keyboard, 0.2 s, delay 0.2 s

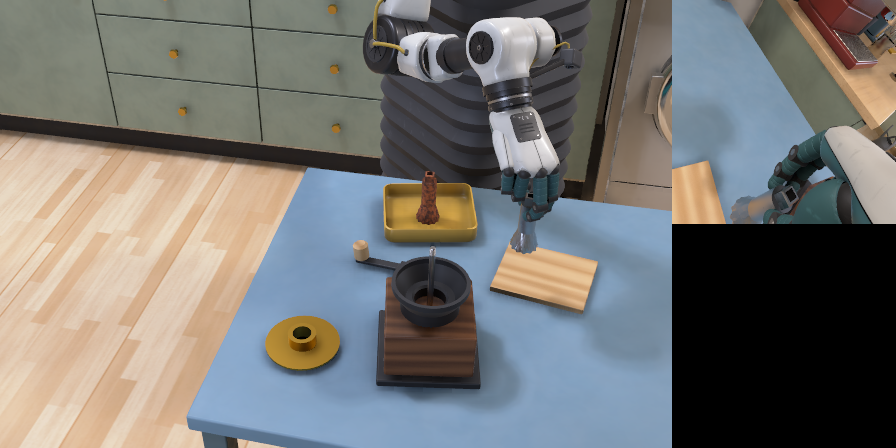R 250 732 981, 0 100 0, 29 0 -96, 15, tips 16 31 124, 24 61 125, 6 61 126, -10 41 58, -21 40 53. Base. Camera 902, -2 61 79, 100 3 0

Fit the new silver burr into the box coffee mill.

> a36 r33 s28 q4 x14 ring -1 1 -1
